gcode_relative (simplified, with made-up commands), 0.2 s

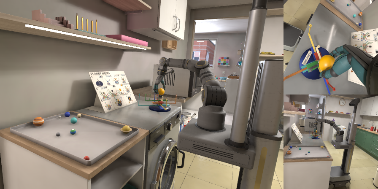R 457 -283 145, -16 -34 -93, 42 83 -38, 59, tips 13 4 105, 17 75 106, 3 75 106. Base. Camera -15 919 348, 46 -87 -18, -88 -47 5

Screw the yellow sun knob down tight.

G91 G1 X-1.8 Y-0.5 Z0.1 A-0.1 B0.1 C24.4 S51.1
M100 (thumb) 0.1 4.3 0.0
M100 (index) 0.0 -3.9 0.0
M100 (middle) 0.0 -5.8 0.0
